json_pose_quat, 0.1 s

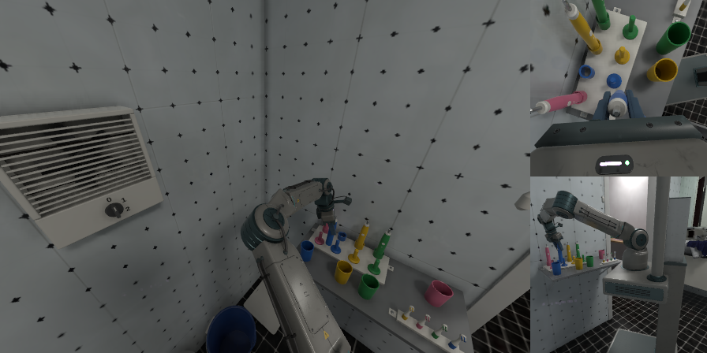R 620 -44 153, -5 -37 -93, -99 11 0, 27. Base. Camera 14 164 734, 86 13 -48, 15 -99 0
{"arm": {"position": [0.620, -0.044, 0.153], "rotation": [0.144, 0.654, -0.732, 0.126], "gripper": 0.027}, "base": [0.000, 0.000, 0.000]}

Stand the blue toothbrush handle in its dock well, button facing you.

{"arm": {"position": [0.647, -0.057, 0.162], "rotation": [0.114, 0.785, -0.591, 0.148], "gripper": 0.018}}
